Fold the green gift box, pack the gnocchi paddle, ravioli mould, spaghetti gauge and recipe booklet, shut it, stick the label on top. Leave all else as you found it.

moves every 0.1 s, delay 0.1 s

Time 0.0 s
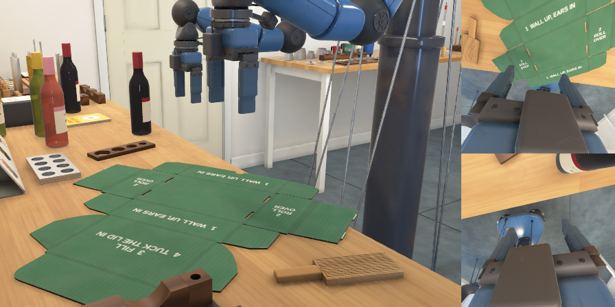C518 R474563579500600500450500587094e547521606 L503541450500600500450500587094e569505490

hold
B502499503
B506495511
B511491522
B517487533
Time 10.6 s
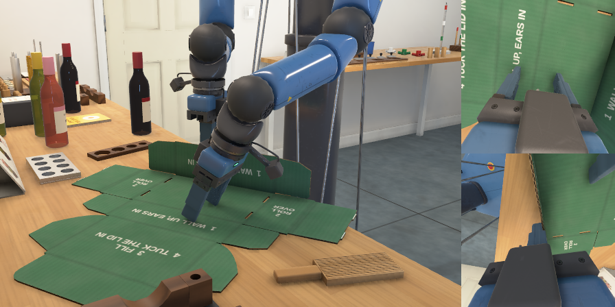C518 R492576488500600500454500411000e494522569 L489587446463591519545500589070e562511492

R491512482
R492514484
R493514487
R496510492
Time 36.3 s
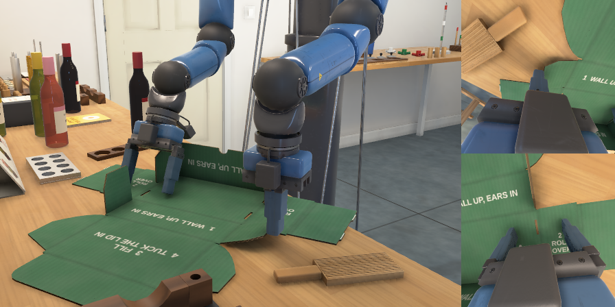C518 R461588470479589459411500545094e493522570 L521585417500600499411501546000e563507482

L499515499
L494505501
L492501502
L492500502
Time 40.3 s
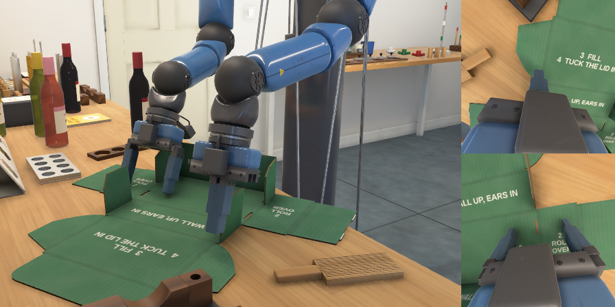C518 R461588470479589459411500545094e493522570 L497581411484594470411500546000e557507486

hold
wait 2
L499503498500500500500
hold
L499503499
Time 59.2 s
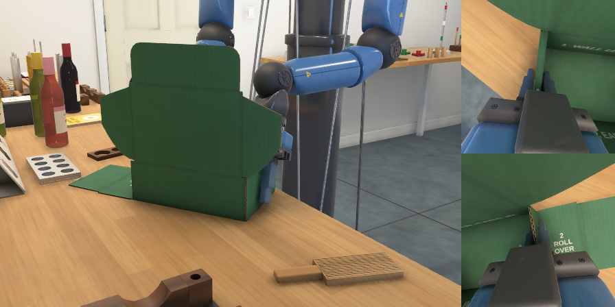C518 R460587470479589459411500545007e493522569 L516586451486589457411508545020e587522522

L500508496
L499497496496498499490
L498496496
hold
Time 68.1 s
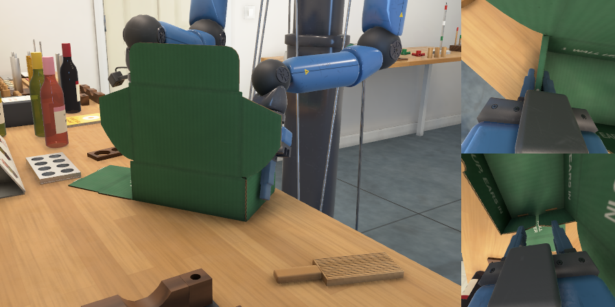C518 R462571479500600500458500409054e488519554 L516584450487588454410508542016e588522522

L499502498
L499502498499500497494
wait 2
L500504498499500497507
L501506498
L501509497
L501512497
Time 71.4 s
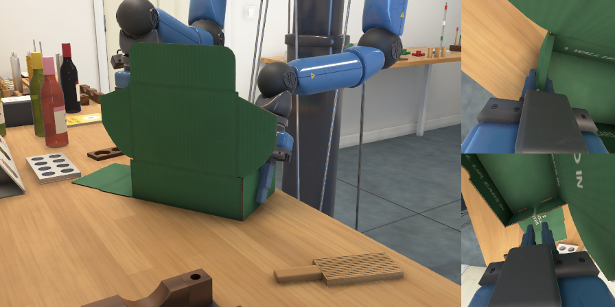C518 R459563483501600501436501423011e487520555 L514586451481589459410500543014e588522523

R490503506500519500500
R490503507500518500500
R490502507500518501500
R490502506500518501500
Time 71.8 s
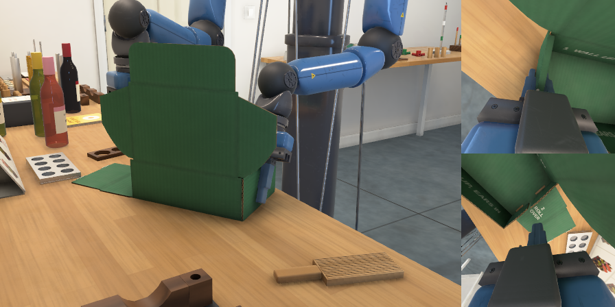C518 R454564486501600501417501444000e487520556 L514586451481589459410500543014e588522523

R490503506500518500500
R490503506500518500500
R490503507501519500500
R490503507501519500500
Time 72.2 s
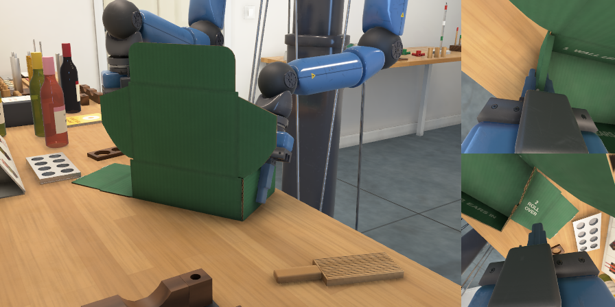C518 R450564490501600500404501470000e487520558 L514586451481589459410500543014e588522523

R490502506500518500500
R490502506500518500500
R490502506500518500500
R490503506500518501500
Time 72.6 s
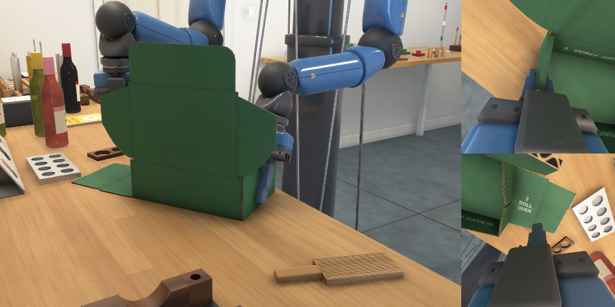C518 R446565493501600500400501499000e486521560 L514586451481589459410500543014e588522523

R490503506500518501500
R489503507500518500500
R487506508500518500500
R480516511501516500500
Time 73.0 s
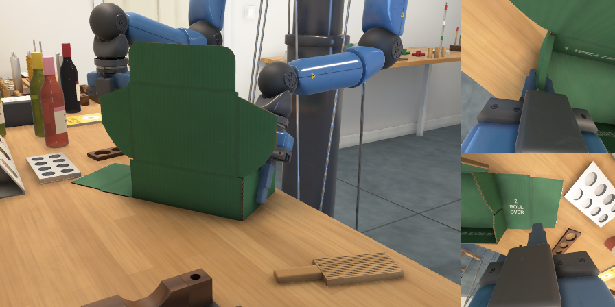C518 R441566497500600500404500527000e486521561 L514586451480589459410500543014e588522523

R473526514501513500500
R469534514500508500500
R469538513
R478538509
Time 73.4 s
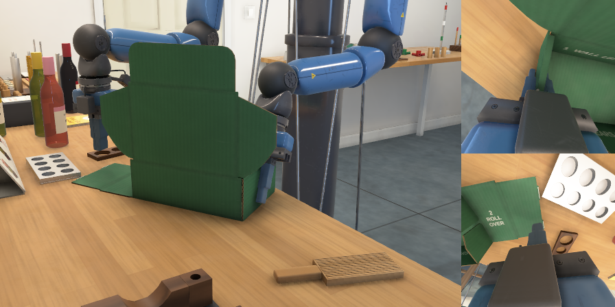C518 R429579504501600500410501543000e484521562 L514586451480589459410500543014e588522523

R488535504
R495521501
hold
R499502498
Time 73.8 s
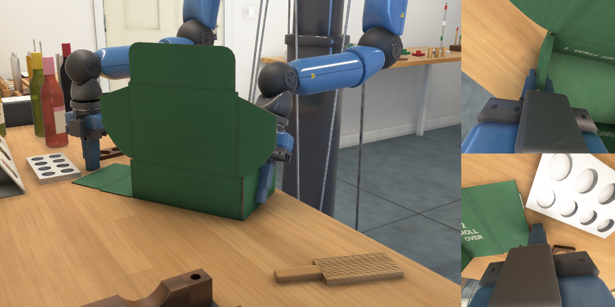C518 R425590506501600500410501543000e481520561 L514586451480589459410500543014e588522523

hold
hold
R501502497500501500500
R503502496
R506502495
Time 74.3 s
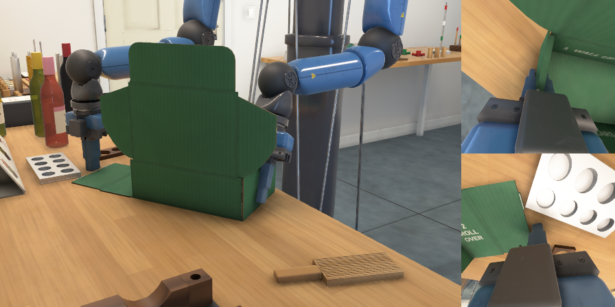C518 R425590506500600500410500544000e481520561 L514586451480589459410500543014e588522523

R507501495500500500500
R506498495
R504493496
R505489497
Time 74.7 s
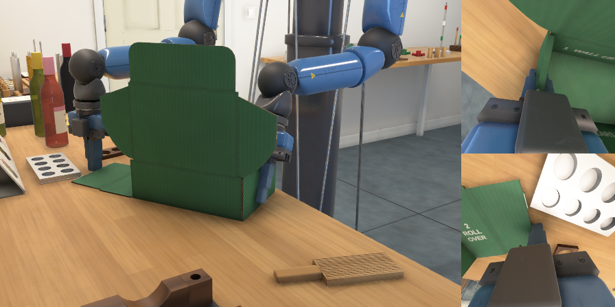C518 R426589505499600500410499544000e482520561 L515586451481589459410500543014e588522523

R506488496
R508487495
R510486494
R513486493
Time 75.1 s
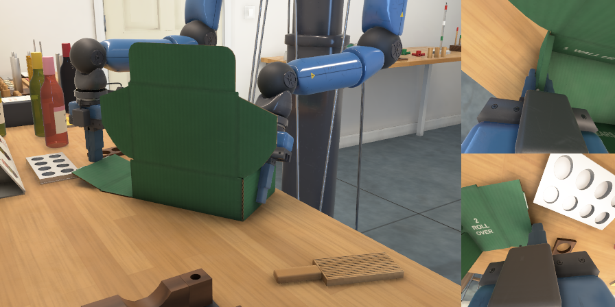C518 R427583504499600500410499544000e483520561 L515586451481589459410500543014e588522523

R515486492
R519488490
R522491489
R526495487
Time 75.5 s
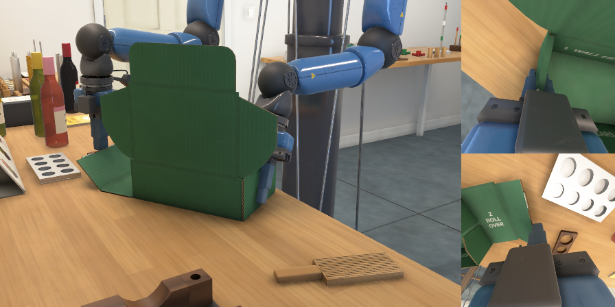C518 R432575502498600501410498544000e484521562 L515586451481589459410500543014e588522523

R531500485
R534504483
R531502483
R521506488
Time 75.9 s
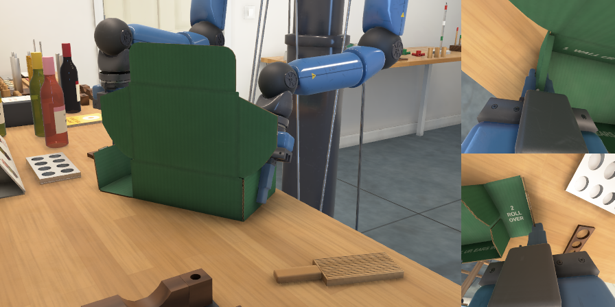C518 R445573496499600501410499544000e487521562 L515586451481589459410500543014e588522523

R510510493
R497518500
R486526503
R476538499
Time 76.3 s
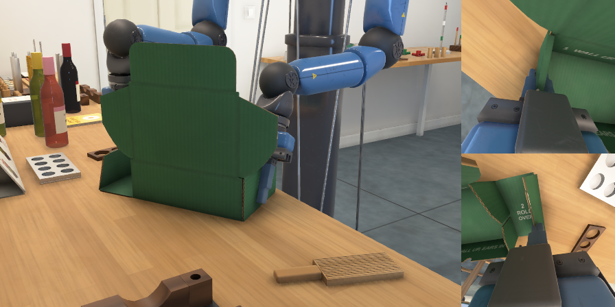C518 R449574494502600500410502543000e488521562 L515586451480589460410499543014e588522522

R474548492 L499508498497500500500
R495504497501500500500 L495503497501500499500
L496503497501500500500
hold
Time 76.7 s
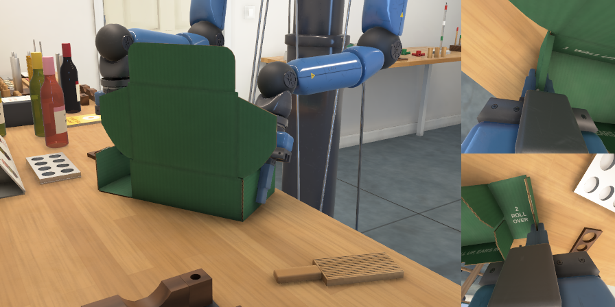C518 R445576494502600500410501544003e487521561 L514586450481590460410500543014e588522522

hold
R500504500500500500500
R499504500500500500518
hold
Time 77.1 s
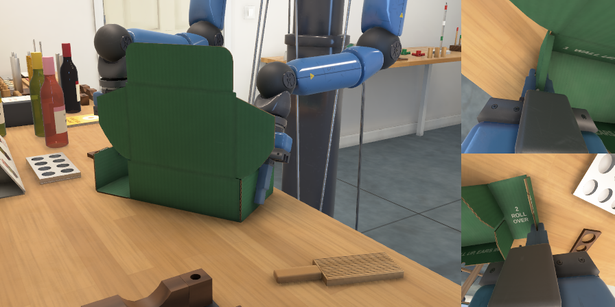C518 R445576494501600500410501544003e486521561 L514586450481590460410499543014e587522522

hold
hold
hold
hold
